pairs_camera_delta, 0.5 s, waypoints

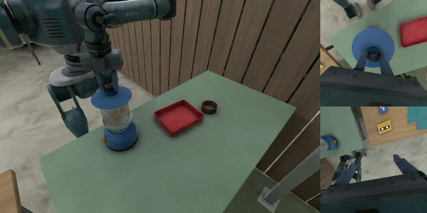R -552 -60 250, 0 76 65, -76 42 -50, 110. L -172 -67 529, 1 76 65, 100 -4 4, 35. Base. Camera 570, 0 -76 -65

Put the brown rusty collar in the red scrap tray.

R: position x=+0 y=+0 z=+0 | L: position x=+0 y=-11 z=-10 grip=+8 | base forward=+0 left=+0 turn_left=+0.0
